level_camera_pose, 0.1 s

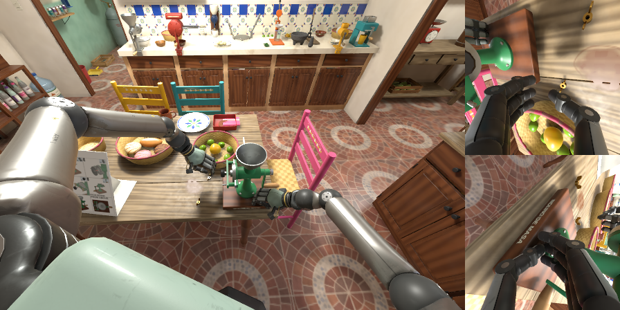R 113 737 403, -67 66 35, -58 -75 32, 0, tips 0 -5 142, 23 2 146, 0 8 148, -23 2 146. L -115 680 528, 48 88 -2, -87 47 14, 19, tips 0 19 143, 23 -20 146, 0 -18 146, -23 -20 146. Base. Camera 783, 0 73 68, 100 0 0
R528684351433566535442425532000t500500500i500500500m500500500r500500500 L471670382548588498413547514019t500500500i500500500m500500500r500500500 B500500500

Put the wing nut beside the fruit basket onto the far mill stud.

R528686351432565535443424531000t500497501m500496499 L470673386523597499404523517027t500505501i500498501m500498500r500498501
